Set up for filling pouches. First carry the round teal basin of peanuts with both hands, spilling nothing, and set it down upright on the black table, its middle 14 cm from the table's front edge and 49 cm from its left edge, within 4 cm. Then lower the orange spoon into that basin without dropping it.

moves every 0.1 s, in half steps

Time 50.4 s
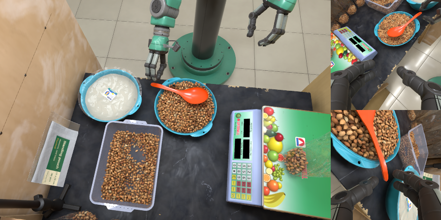C566 R485681366483563424456427448027t500477645i512521647m488522646e534590437 L567638371465582455452526584039t500529646i512472647m488473647e613539445

R501426510530500494500t500484500i500516500m500516500e411346515
R500432500526500495500t500482500i500518500m500518500
R497444497520500497500
R499452494517500496500
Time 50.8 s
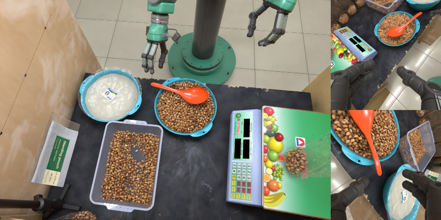C566 R485668367486576437454439436064t500458645i512540647m488540647e516562440 L567638371465582455452526584039t500529646i512472647m488473647e613539445

R499450496518500497500
R498448499520500497500
R497446497518500497500
R498454499515500496500e431468514
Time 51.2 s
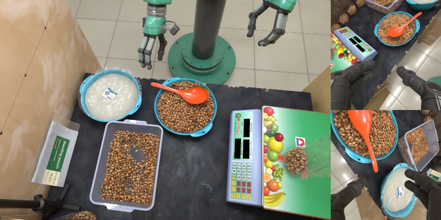C566 R485658367488583446453447430069t500456645i512542647m488543646e495550444 L567638371465582455452526584039t500529646i512472647m488473647e613539445

R502460500514500497500
R502474500
R502490500
R500498500
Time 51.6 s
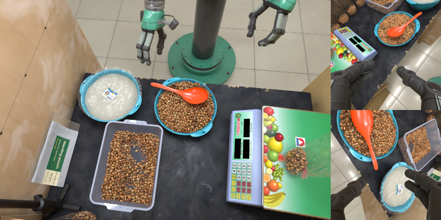C566 R485652367490587452452453426069t500456645i512542647m488543646e489547445 L567638371465582455452526584039t500529646i512472647m488473647e613539445

hold
hold
hold
hold
